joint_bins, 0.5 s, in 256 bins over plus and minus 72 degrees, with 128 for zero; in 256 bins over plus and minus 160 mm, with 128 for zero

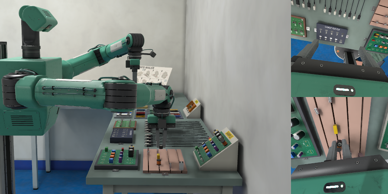R joints 92 27 -97 96 91 -84 -22, 591 -81 81, 0 -1 -100, 100 2 0, 14. L joints 113 58 -89 116 -70 103 -120, 481 281 291, 0 0 -100, 0 -100 0, 110. Torso joints 564. Camera 487 -1586 503, 3 99 -15, 100 -2 1

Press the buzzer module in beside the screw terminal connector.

128 121 129 151 126 128 147 0 127 128 128 128 127 127 128 255 131
